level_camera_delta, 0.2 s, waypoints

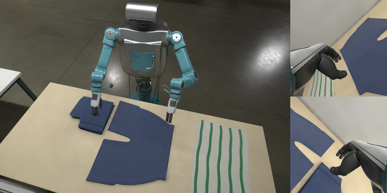R -301 918 577, -2 100 -8, -20 -9 -98, 44, tips 15 18 124, 21 76 125, 4 76 125. L 157 918 533, -2 100 -8, 20 9 98, 44, tips 15 -17 124, 21 -76 125, 4 -76 125. Base. Camera 1951, 0 80 60, 100 -1 0

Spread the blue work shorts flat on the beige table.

R501505489500501500501t500500500i500500500m500500500 L499505490500500500501t500500500i500500500m500500500 B500500500
